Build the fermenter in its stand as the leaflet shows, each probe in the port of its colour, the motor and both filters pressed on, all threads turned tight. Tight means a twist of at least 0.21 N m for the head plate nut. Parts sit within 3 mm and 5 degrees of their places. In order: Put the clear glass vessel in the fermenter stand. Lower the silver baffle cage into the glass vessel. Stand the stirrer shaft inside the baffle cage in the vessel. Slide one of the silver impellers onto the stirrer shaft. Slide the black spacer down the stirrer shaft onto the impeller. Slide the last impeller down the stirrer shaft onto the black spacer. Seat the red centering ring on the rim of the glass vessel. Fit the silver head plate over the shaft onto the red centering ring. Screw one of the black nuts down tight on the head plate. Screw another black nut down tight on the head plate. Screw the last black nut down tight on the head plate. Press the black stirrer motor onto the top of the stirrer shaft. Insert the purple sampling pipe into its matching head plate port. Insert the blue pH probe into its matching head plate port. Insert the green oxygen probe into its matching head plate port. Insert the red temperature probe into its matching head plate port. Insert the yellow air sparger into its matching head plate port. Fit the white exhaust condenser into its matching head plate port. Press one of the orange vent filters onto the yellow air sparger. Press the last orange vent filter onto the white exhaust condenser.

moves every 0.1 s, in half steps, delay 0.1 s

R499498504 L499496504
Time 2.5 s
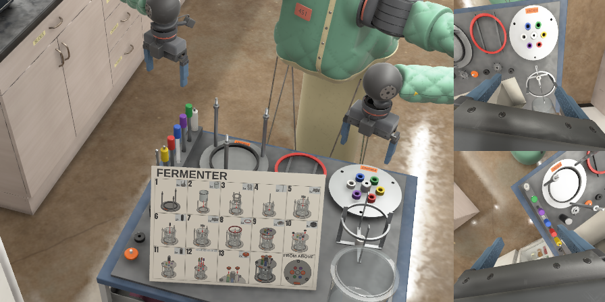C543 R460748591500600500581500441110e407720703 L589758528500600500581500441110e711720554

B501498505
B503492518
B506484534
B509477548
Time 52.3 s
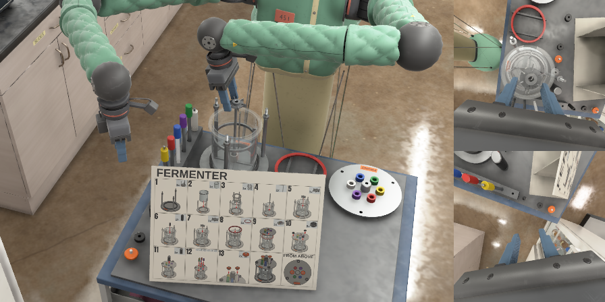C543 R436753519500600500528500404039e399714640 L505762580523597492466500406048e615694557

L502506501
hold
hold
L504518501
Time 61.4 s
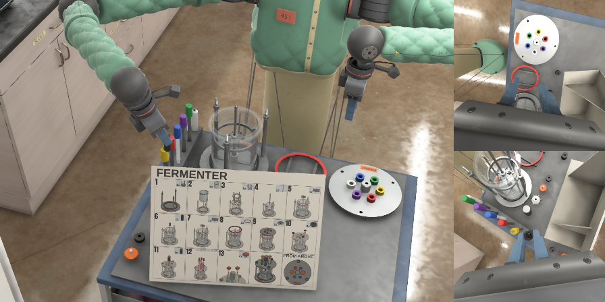C543 R465757539534592517547500411017e395724644 L584753561500600500466500406041e708709582

R574470570
R574472572
R575472574
R572472572e503488497
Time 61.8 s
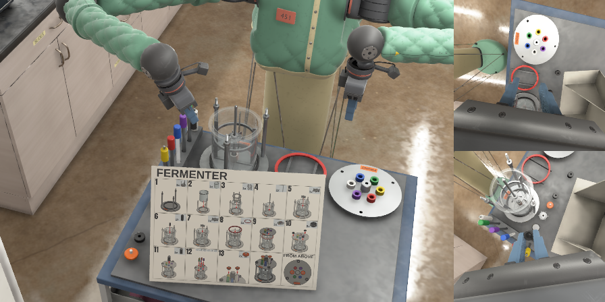C543 R481751554534593517547500412017e392722648 L584754561500600500466500406041e708709582

R574468572e503484497
R572468572e510486489
R572474572e511488487
R564486562
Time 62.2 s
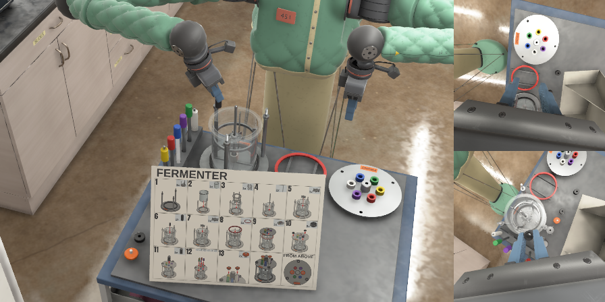C543 R497745569534592517547500412017e392718649 L584754561500600500466500406041e708709582

R558502555
R537522538
R515534519
R504530507
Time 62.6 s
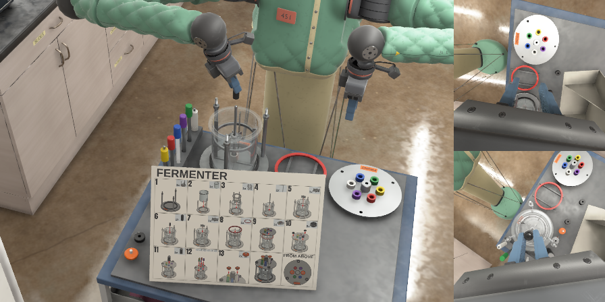C543 R508748579534592518547500412017e393717648 L584753561500600500466500406041e708709582

R499520504
R499510502
R499502502
R501498502
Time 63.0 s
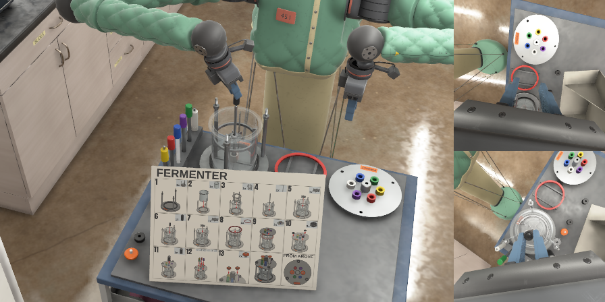C543 R508752579534592518547500412017e392720648 L584754561500600500466500406041e708709582

hold
hold
R499498502
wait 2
R499500504
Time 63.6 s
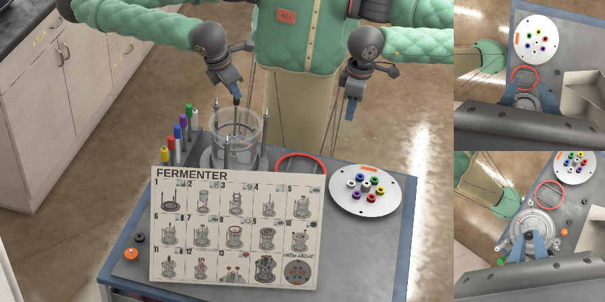C543 R508752579534592518547500412017e393720648 L584754561500600500466500406041e708709582

R499504504
R499506502e501506496
R499508502e503502495
R499508502
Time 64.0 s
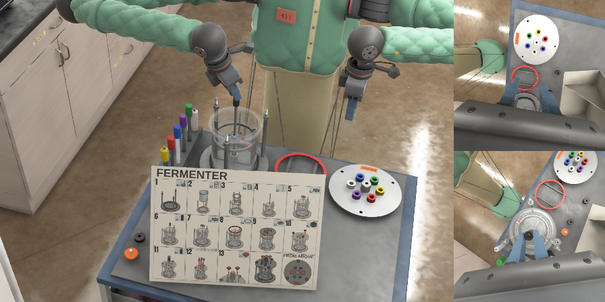C543 R508754579534592518547500412017e392720648 L584753561500600500466500406041e708709582

R499510502
R499508502
R499504502
hold
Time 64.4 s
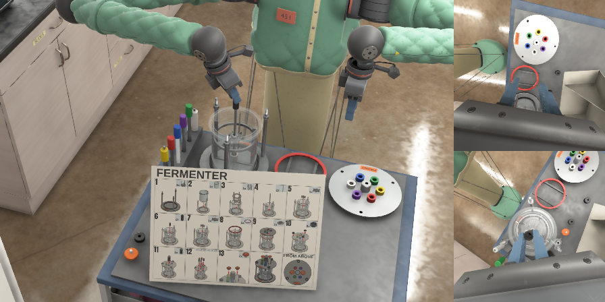C543 R508756579534592518547500412017e392721649 L584753561500600500466500406041e708709582

hold
R501514504
R503532503
R503554503
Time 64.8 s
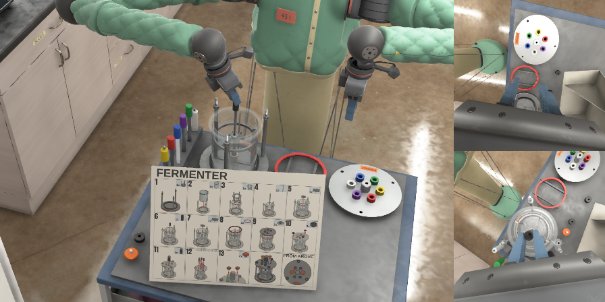C543 R508760579534592518547500412017e392723649 L584753561500600500466500406041e708709582

R501568502
R501574502e499534496
R501572504
R501572504
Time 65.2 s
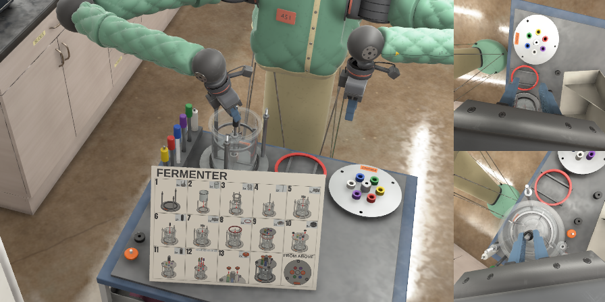C543 R508776579534592518547500412017e391730649 L584754561500600500466500406041e708709582

R501570502
R499560502
R499552502e501524496
R501538502
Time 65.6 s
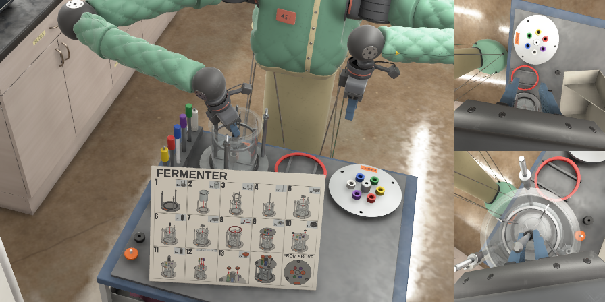C543 R508788579535592518547500412017e391736649 L584753561500600500466500406041e708709582

R501524502
R501512502
hold
hold
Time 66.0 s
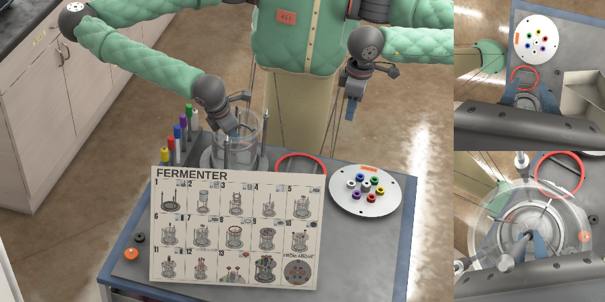C543 R508793579534592518547500412017e391737649 L584754561500600500466500406041e708709582

R501498502
R501496502500500500512
hold
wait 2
R499492502 L497498503500498500500
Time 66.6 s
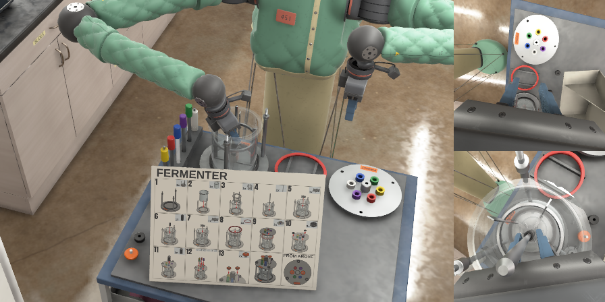C543 R508793579534592518547500412029e391737649 L584754561500600500466500406041e708709582

R499476502 L485504500499488498500
R501456502 L467512494499476496500
R501430502 L445524487499460496500
R499406502e506462492 L427532482498448494503
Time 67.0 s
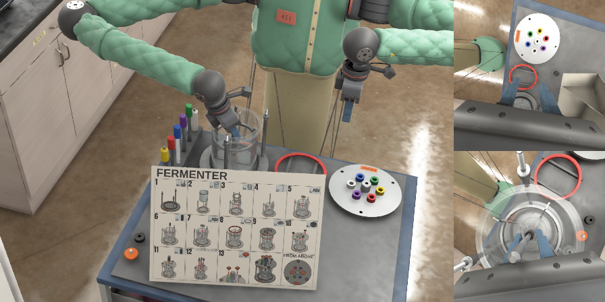C543 R508788579534592518547500412029e391736649 L581755561501600500475500403041e704708579

R499390502e507454494 L418536478500440492500e404488440
R497386505e507454494 L416538478500438494505e399490444
R494390508e506456498 L416538480500438494500e404498448
R485394512499500502503e502460506 L417538482502436493500e396504450
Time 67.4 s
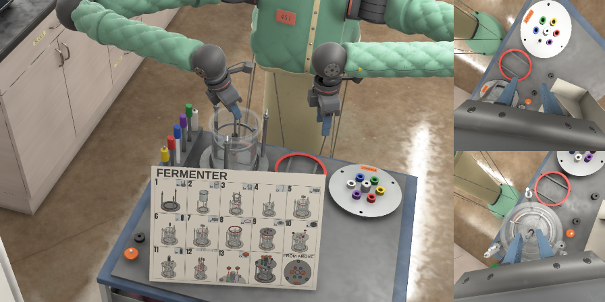C543 R508766579534592518547500412029e392726649 L564763556506600502517500401046e686706568

R450428523496502507500e484476533 L417536482502438493500e402504457
R418466536494502510500e467494562 L418536480503440495504
R398488545493502512500e459502581 L413538481503438495500
R396502546493502514500e461506582 L415536483503438497500
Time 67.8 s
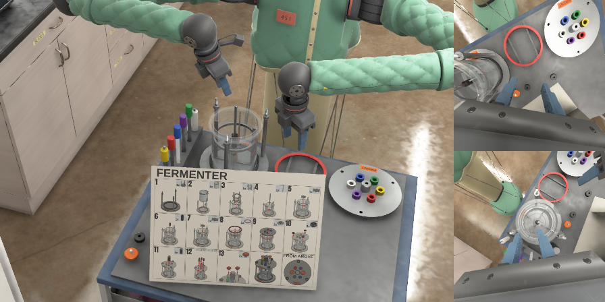C543 R495750585529595514546499411032e385719664 L542773551510599509565500424050e660706558

R398504545493502514500e466508583 L418536480505438497500
R400502545494504516504 L418538478506438498503
R402502544494504516500 L418538480506438498500
R401502542493502514500 L418538480506438498500
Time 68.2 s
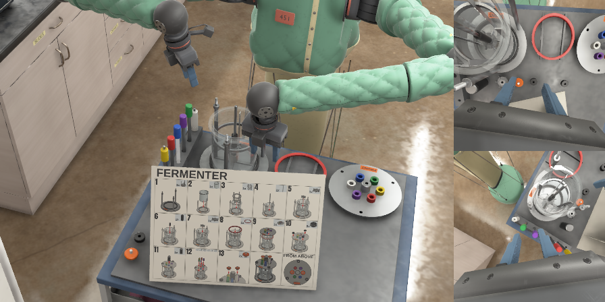C543 R474751594520597509544499410036e379720680 L525781547508598516590500457053e646708555

R400502545493502514500 L416540478506438500500e415532485
R398502545494502516503 L416546480506440500503e418534488
R406502543495502514500 L436558486504454501500e435544490
R415502539495502514500 L460574490502470501500e454554491
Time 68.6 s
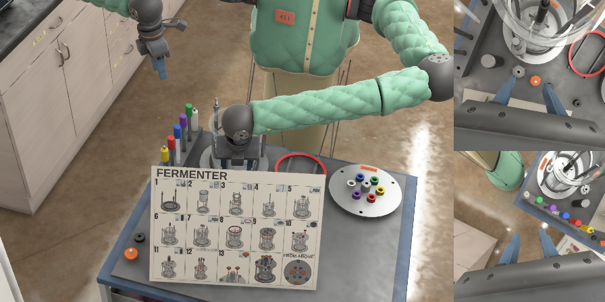C543 R451753603510599504542499409039e374724701 L506791542500597523600499503056e630714552

R429500531495502512500 L484570494501484502500e471552493
R448498524496502509500 L499558498e480544495
R465496517498502507500 L504538501e481530497
R480496511 L502524501
